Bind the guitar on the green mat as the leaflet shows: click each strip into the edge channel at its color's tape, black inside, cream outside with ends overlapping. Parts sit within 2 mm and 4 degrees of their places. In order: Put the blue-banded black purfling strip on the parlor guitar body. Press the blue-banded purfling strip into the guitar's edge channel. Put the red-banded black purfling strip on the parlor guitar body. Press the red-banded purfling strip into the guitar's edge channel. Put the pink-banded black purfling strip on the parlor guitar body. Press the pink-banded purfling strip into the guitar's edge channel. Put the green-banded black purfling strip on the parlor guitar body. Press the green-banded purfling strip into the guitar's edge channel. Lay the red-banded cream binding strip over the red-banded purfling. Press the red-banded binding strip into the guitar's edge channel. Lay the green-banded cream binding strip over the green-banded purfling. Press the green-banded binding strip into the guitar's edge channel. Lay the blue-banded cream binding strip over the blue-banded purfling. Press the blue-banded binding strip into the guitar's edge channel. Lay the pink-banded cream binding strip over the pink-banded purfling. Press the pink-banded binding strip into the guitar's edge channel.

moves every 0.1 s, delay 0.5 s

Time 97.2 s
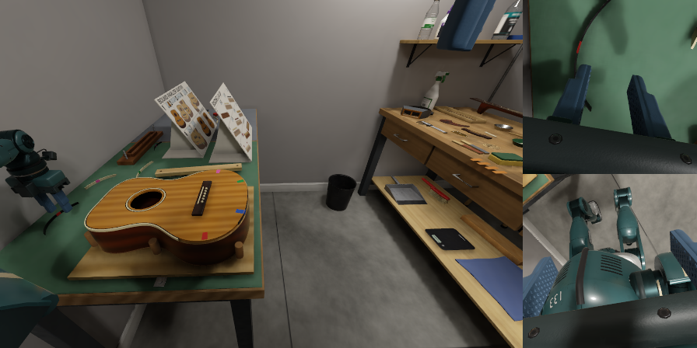C534 R544501278500600499595500469110e594475229 L353607360500600500600500503046e385547293

hold
hold
hold
L500502501
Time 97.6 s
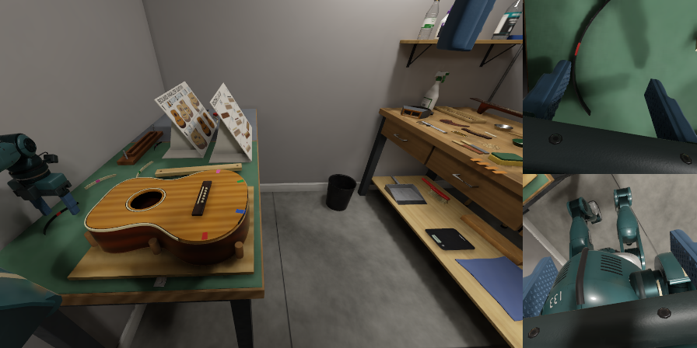C534 R544501278500600499595500469110e594475229 L353609360500600500600500503082e385548292

L500505501500499500500
L500509500
L500510500
L500507500
hold
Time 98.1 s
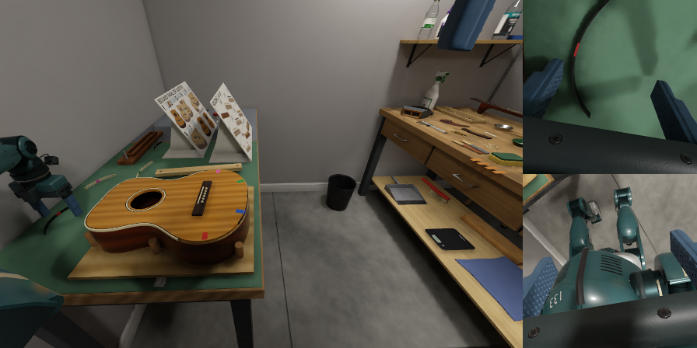C534 R544501278500600499595500469110e594475229 L353610360500600500600500503086e385548292

hold
hold
L501500500500500500460
L503500500500500500460
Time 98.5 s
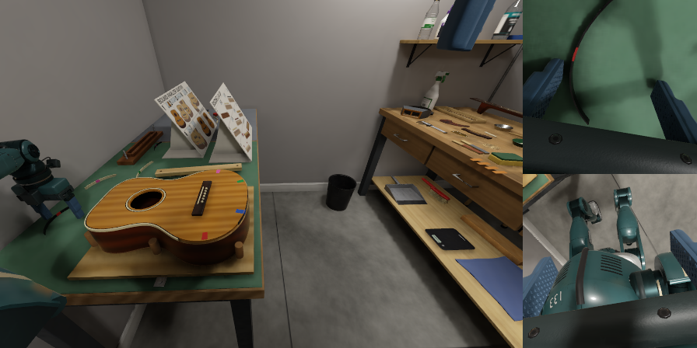C534 R544501278500600499595500469110e594475229 L353613360501600499600499504086e386549293

L504500500500500500460
L505500500500500500460
L505500500500500500460
L505500500500500500465
L505500500
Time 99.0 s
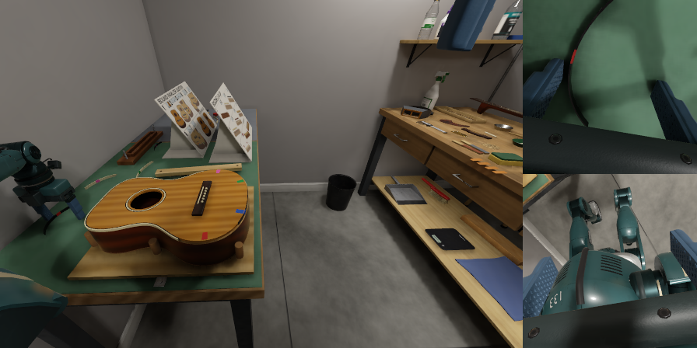C534 R544501278500600499595500469110e594475229 L353614360501600500600499503079e385549293

L504500500
L504500500
L504500500
L503500500
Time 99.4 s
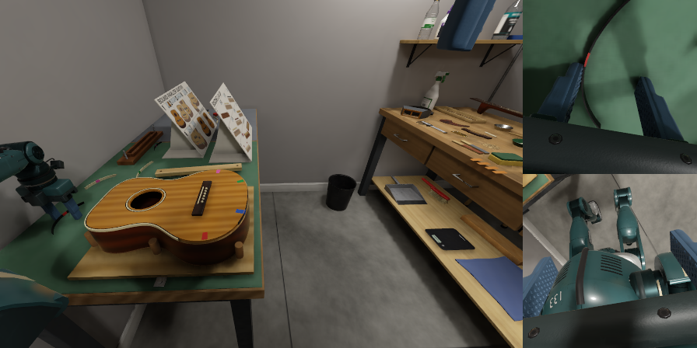C534 R544501278500600499595500469110e594475229 L355614360500600500600500503043e385549291

L502499500
L500495500
L498490500
L495489501500499500500
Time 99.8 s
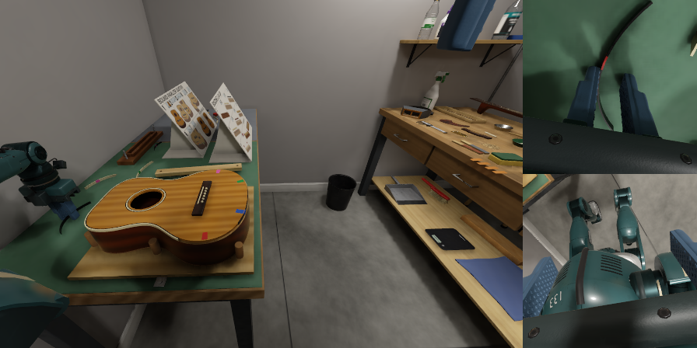C534 R544501278500600499595500469110e594475229 L357614360500600500600500504022e384548290

L493492501500498500500
L495496501
hold
hold
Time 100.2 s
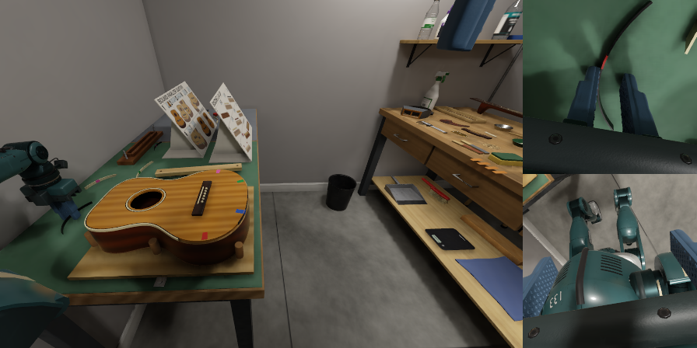C534 R544501278500600499595500469110e594475229 L358612360500600500600500503022e384548290

hold
L499503500500499500500
L499506500
L499509500
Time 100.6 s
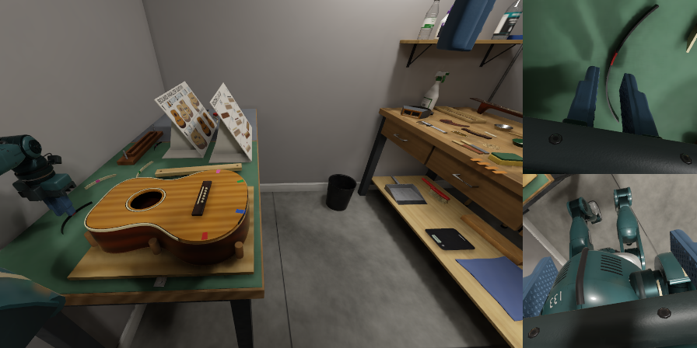C534 R544501278500600499595500469110e594475229 L355609360500600500600500505022e384548291

L499510500
hold
L500502500
hold
hold
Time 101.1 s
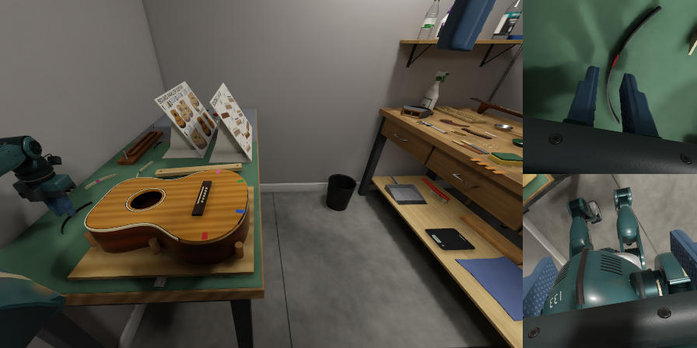C534 R544501278500600499595500469110e594475229 L355611360500600500600500506022e385548292

L500500500500500500478
hold
hold
hold
hold
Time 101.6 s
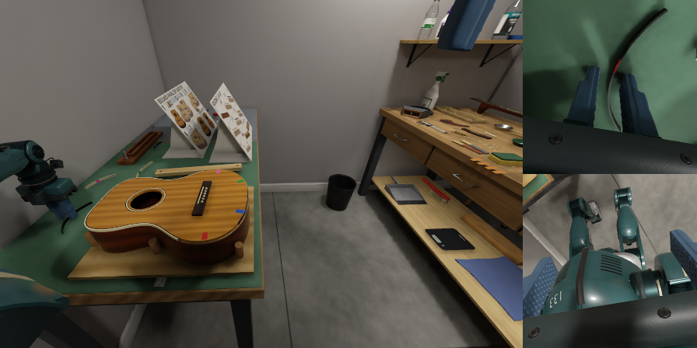C534 R544501278500600499595500469110e594475229 L355613360500600500600500506022e385549292

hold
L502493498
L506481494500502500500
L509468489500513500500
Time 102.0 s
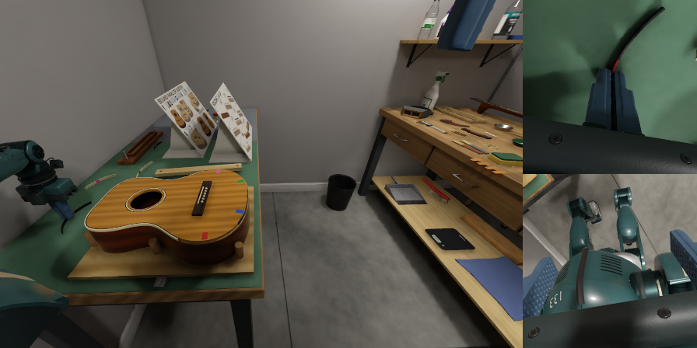C534 R544501278500600499595500469110e594475229 L355613360500600500600500506002e385549292

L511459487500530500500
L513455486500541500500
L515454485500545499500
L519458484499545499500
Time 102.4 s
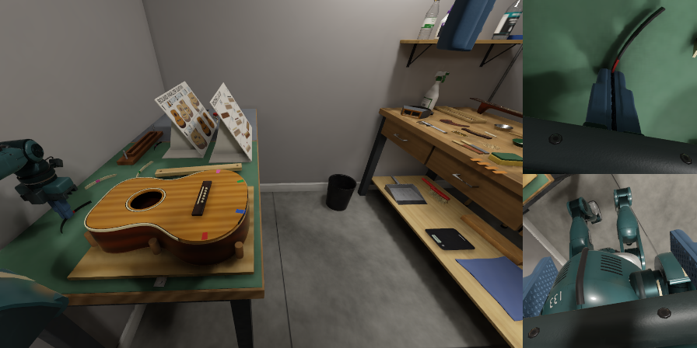C534 R544501278500600499595500469110e594475229 L356610359500600500600500505001e383547289

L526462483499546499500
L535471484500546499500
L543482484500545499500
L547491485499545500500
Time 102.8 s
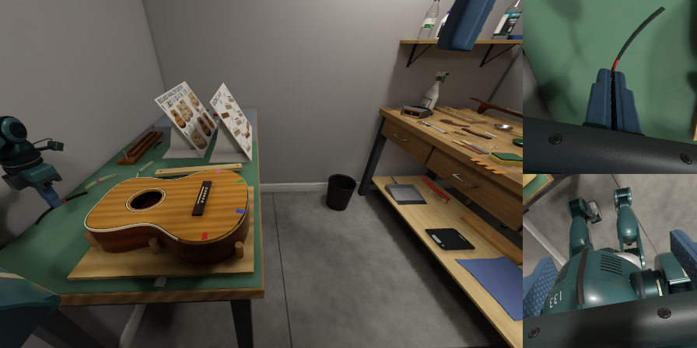C534 R544501278500600499595500469110e594475230 L361591353500600500589500454002e378542280

L550497486499546500500
L550500487499546499500
L550501486499546498500
L550501486499546498500
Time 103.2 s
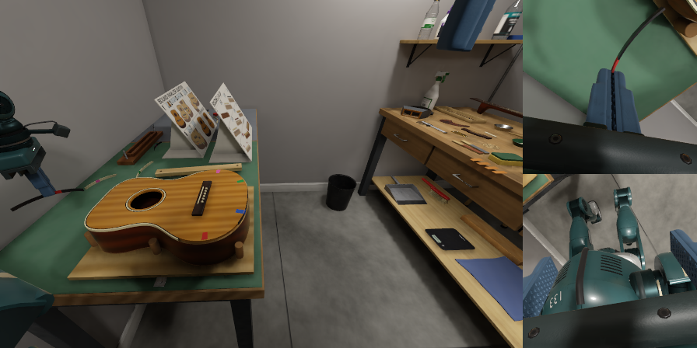C534 R544501278500600499595500469110e594475230 L375578346500600501541501409001e376540272

L550501487500545499500
L550501487500545499500
L550501487499545499500
L550501487499546499500
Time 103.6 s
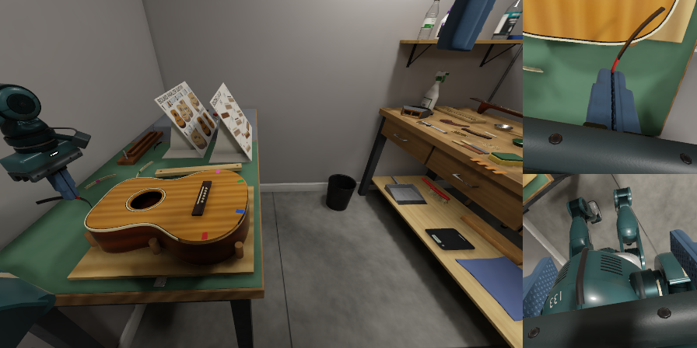C534 R544501278500600499595500469110e594475230 L396577340499600500474500403001e375539269

L550500487500546499500
L549500486500545499500
Re500500500 L550500486499545499500e513504529
L549500487499545500500
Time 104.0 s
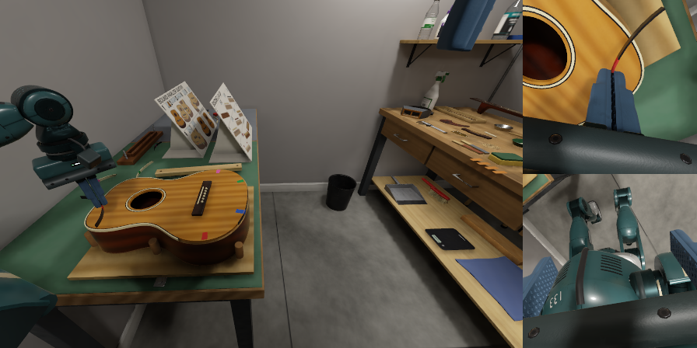C534 R544501278500600499595500469110e594475230 L417577334500600500420500440001e376540273

L549500487500545500500
L549503486500545499500
L548504486500545499500
L546506487500543499500
